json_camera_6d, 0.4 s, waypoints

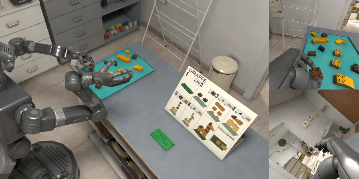R -60 -105 1096, 72 -55 41, 68 47 -56, 96, tips 15 -12 123, 21 106 124, 4 106 125, -13 107 122, -28 104 102. L -288 -158 1612, 59 74 32, -50 65 -57, 14, tips 15 -27 124, 15 -68 125, 6 -44 66, -9 -40 59, -21 -40 53. Base. Camera 1174, 0 -66 -75
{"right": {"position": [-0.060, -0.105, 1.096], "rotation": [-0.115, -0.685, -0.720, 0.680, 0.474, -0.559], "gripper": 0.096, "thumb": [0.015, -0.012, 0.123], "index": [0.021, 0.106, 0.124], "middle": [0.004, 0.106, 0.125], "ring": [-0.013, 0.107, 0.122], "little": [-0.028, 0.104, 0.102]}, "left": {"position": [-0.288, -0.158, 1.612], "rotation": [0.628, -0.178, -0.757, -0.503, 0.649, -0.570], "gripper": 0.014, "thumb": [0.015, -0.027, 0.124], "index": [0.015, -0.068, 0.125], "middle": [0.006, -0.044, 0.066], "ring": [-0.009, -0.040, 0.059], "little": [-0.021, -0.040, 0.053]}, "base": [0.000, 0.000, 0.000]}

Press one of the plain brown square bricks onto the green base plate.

{"right": {"position": [-0.062, -0.106, 1.097], "rotation": [-0.115, -0.685, -0.719, 0.680, 0.473, -0.560], "gripper": 0.096, "thumb": [0.015, -0.012, 0.123], "index": [0.021, 0.106, 0.124], "middle": [0.004, 0.106, 0.125], "ring": [-0.013, 0.107, 0.122], "little": [-0.028, 0.104, 0.102]}, "left": {"position": [-0.289, -0.159, 1.613], "rotation": [0.634, -0.181, -0.752, -0.503, 0.642, -0.579], "gripper": 0.001, "thumb": [0.016, -0.040, 0.121], "index": [0.017, -0.055, 0.122], "middle": [0.006, -0.045, 0.062], "ring": [-0.009, -0.040, 0.058], "little": [-0.021, -0.041, 0.052]}, "base": [0.001, -0.003, -0.006]}
